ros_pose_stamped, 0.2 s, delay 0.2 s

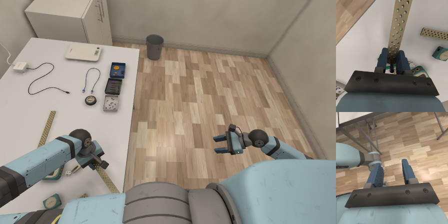R 375 -30 169, 7 77 -63, 100 -9 0, 46. L 298 511 101, -18 -16 -97, -67 74 1, 24. Camera 61 308 871, 56 -13 -82, -2 -99 14
right_pose: {position: {x: 0.3752, y: -0.0299, z: 0.1688}, orientation: {x: -0.664, y: -0.611, z: -0.318, w: 0.291}}
right_gripper: {position: 0.0464}
left_pose: {position: {x: 0.2983, y: 0.5113, z: 0.1014}, orientation: {x: 0.356, y: -0.927, z: 0.040, w: 0.113}}
left_gripper: {position: 0.0240}

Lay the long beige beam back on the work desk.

right_pose: {position: {x: 0.3753, y: -0.0296, z: 0.1687}, orientation: {x: -0.665, y: -0.610, z: -0.318, w: 0.291}}
left_pose: {position: {x: 0.2745, y: 0.5551, z: 0.0499}, orientation: {x: 0.311, y: -0.943, z: 0.037, w: 0.115}}
left_gripper: {position: 0.0012}
